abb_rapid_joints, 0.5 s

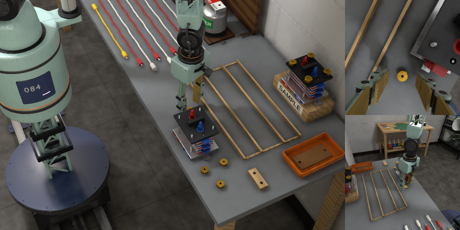R joints -54 51 125 2 4 33, 387 496 49, 0 0 -100, 33 -95 0, 65. Torso joints 233. Base. Camera 1487 -120 1428, -59 29 -75, 45 89 -1
MoveAbsJ [-54.1,51.2,124.9,2.1,3.8,33.1], vmax, fine, tool0;
g_MoveTo 65.1;
Set_torso [233.1];
Set_base [0.0,0.0,0.0];

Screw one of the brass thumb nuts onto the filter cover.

MoveAbsJ [-54.1,53.2,124.5,3.0,2.3,32.1], vmax, fine, tool0;
g_MoveTo 40.1;
Set_base [-0.1,0.0,0.0];
